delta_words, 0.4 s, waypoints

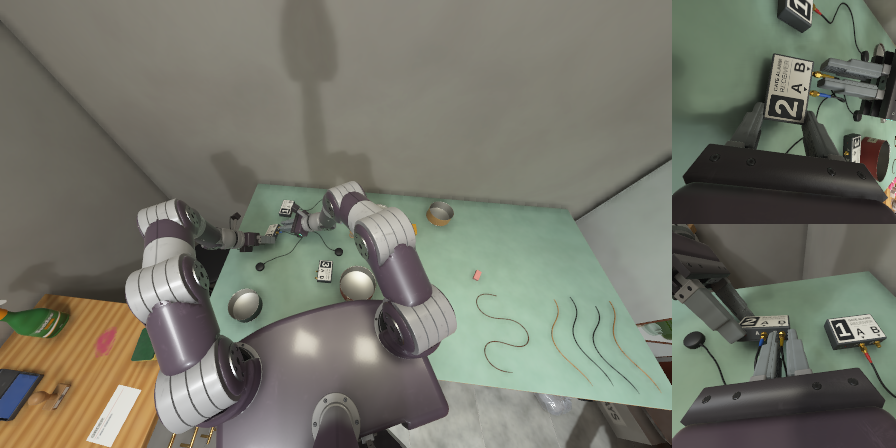R -216 784 517, -84 50 22, 18 -12 98, 14. L -284 805 460, 55 74 39, 84 -50 -22, 54. Base. Camera 845, 0 83 56, 100 0 0

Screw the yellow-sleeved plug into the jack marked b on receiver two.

R left 3 down 1 tipaway 42 ccw 26 tipright 11 L right 0 tipaway 0 close 10 B500500500
